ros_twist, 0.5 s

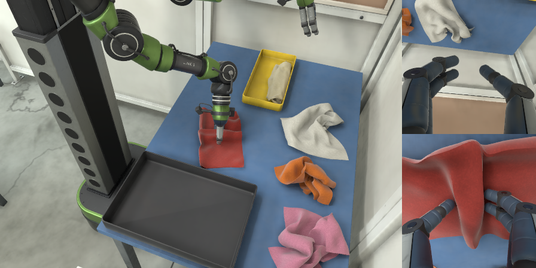R 460 7 18, -1 2 -100, -32 95 2, 44, tips 0 -31 146, 12 31 147, -12 31 147. L 668 288 332, 42 0 -91, -4 100 -2, 31, tips 0 25 145, 12 -23 147, -12 -23 146. Base. Camera 678 -722 892, -24 61 -75, 93 37 0

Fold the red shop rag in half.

right_twist: {linear: {x: 0.000, y: 0.001, z: 0.000}, angular: {x: 0.00, y: 0.00, z: 0.00}}
right_gripper: {position: 0.000}
right_thumb: {thumb_x: 0.000, thumb_y: 0.043, thumb_z: -0.015}
right_index: {index_x: 0.000, index_y: -0.032, index_z: -0.010}
right_middle: {middle_x: 0.000, middle_y: -0.033, middle_z: -0.010}
left_twist: {linear: {x: 0.001, y: 0.000, z: 0.000}, angular: {x: 0.00, y: 0.00, z: 0.00}}
left_gripper: {position: 0.031}
left_thumb: {thumb_x: 0.000, thumb_y: 0.000, thumb_z: 0.000}
left_index: {index_x: 0.000, index_y: 0.000, index_z: 0.000}
left_middle: {middle_x: 0.000, middle_y: 0.000, middle_z: 0.000}
cmd_vel: {linear: {x: 0.000, y: 0.000}, angular: {z: 0.000}}
